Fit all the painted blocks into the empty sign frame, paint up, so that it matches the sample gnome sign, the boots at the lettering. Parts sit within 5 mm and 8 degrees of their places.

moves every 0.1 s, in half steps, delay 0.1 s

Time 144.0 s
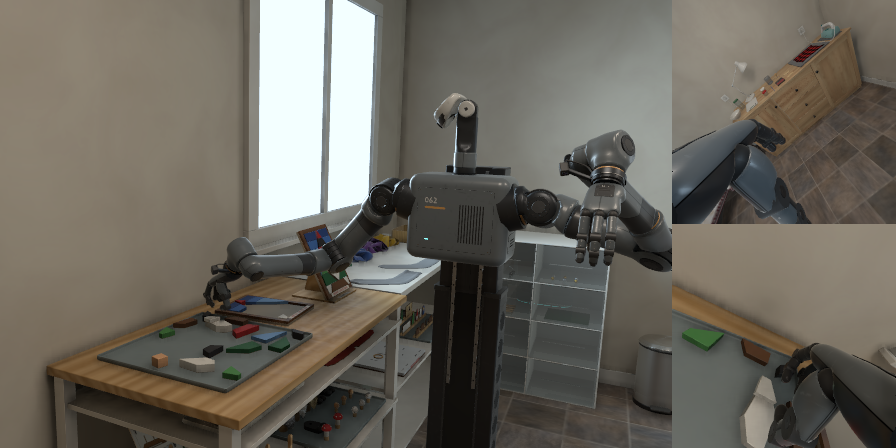C509 R411634676500600500434500575018t517523608i526570609m506544575r487540567e501597709 L622551520500600501547499588096t517513622i529394623m506393625r482393621e692560581

hold
hold
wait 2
R496504500498500501500
R487508501
R478516500
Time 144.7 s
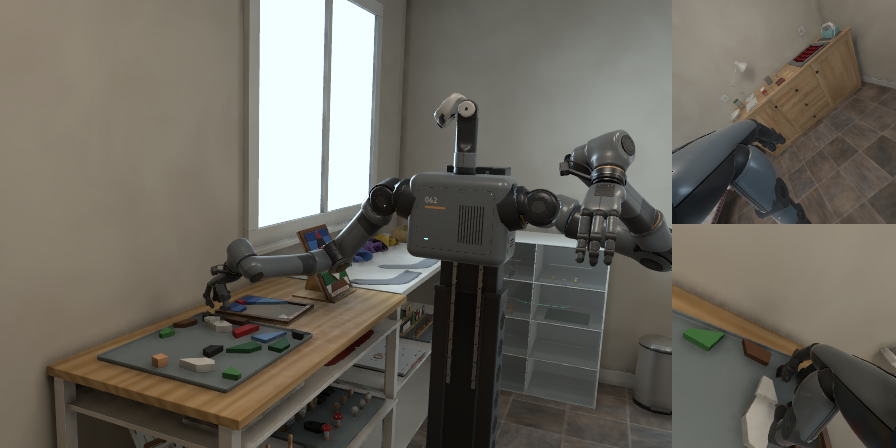C509 R411635676500600500434500575018t517523608i526570609m506544575r487540567e501597709 L622551520500600501547499588096t517513622i529394623m506393625r482393621e692560581

R471522499
R478526498
R487528501
R496522500
R500512500
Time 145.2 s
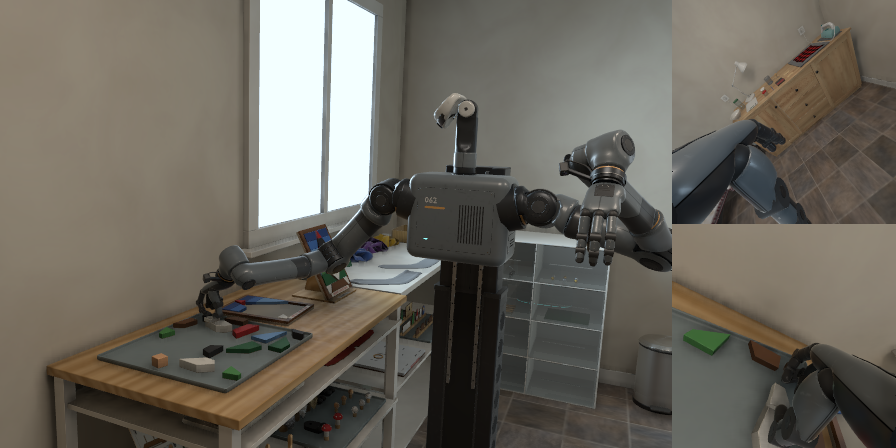C509 R405641676500600500434501575018t517523608i526570609m506544575r487540567e499597706 L622551520500600501547499588096t517513622i529394623m506393625r482393621e692560581

hold
hold
hold
Rt500505500i500495500
hold
R500500500i500495500
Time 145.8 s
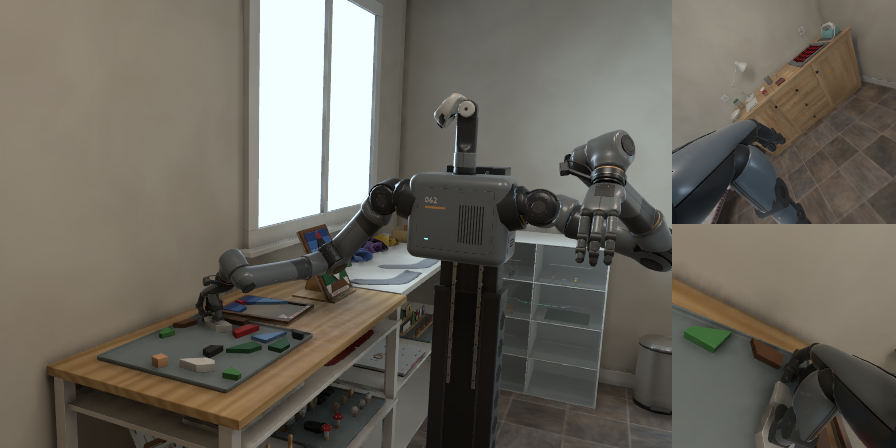C509 R405642676500600500434500575013t517525608i526567610m506544575r487540567e499597706 L622551520500600501547499588096t517513622i529394623m506393625r482393621e692560581

Rt500499499i500499499
Rt501501499i500497498m500500498r500500498
Rt501502499i500496498m500500497r500500497
Rt501504499
Rt500504499m500500497r500500497
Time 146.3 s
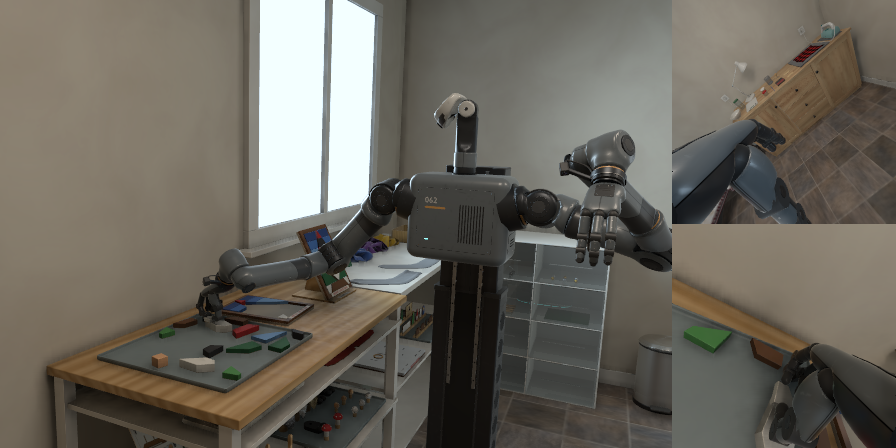C509 R405642676500600500434500575013t518525608i526565609m506544572r487540564e499597706 L622551520500600501547499588096t517513622i529394623m506393625r482393621e692560581

Ri500496499m500500497r500500497
Rm500500497
Rm500500497r500500497
R500496500500498500500
R501486502m500500497r500501498
